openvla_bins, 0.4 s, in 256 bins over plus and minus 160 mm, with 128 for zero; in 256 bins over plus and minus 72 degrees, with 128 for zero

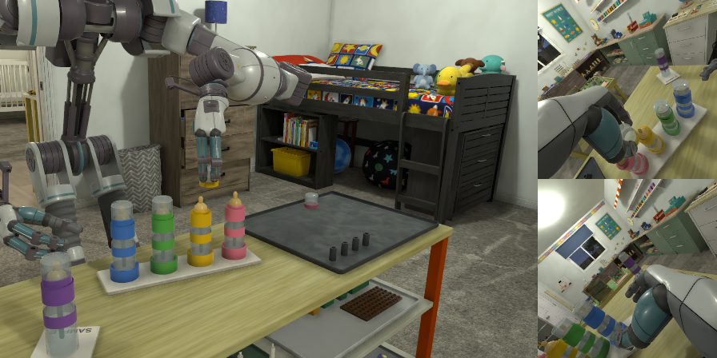R -424 122 1012, 96 26 15, 7 28 -96, 73, tips 21 11 153, 30 105 155, 6 104 154. L -142 -18 1098, -4 96 28, -21 -28 94, 32, tips 22 -30 153, 30 -80 155, 6 -84 154. Base. Camera 509, 4 -96 -27

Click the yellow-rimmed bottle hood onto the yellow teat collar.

128 128 128 128 128 128 156 128 128 128 128 128 128 128 128 128 119 136 115 128 129 128 37 128 127 128 128 128 128 128 129 128 128 128 128
